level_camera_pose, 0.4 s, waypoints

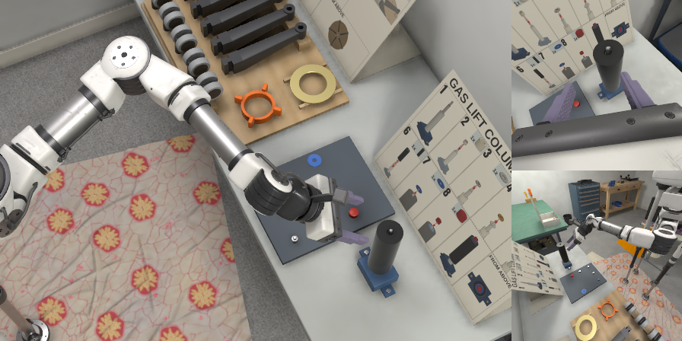R 175 1465 647, 75 66 5, 6 0 -100, 70. Base. Camera 1682, -1 89 46, 100 1 0
R544866412575566505506500400070 B500500500

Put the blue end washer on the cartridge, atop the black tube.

R532884442569566529539500408042
